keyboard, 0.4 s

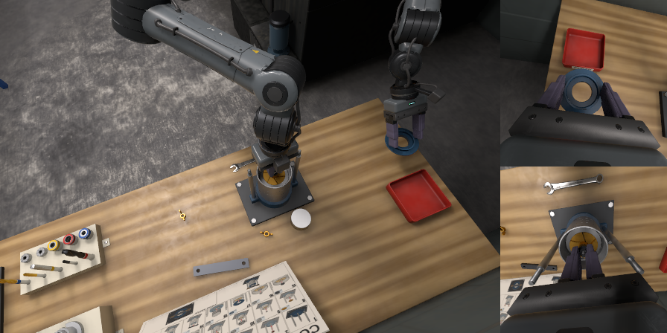R 17 635 287, 0 100 0, 91 0 41, 14. L 395 693 396, 21 77 -61, -95 0 -33, 67. Base. Camera 821, -6 90 42, 100 7 0

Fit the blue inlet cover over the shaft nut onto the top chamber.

R> e16 x14 L> x10
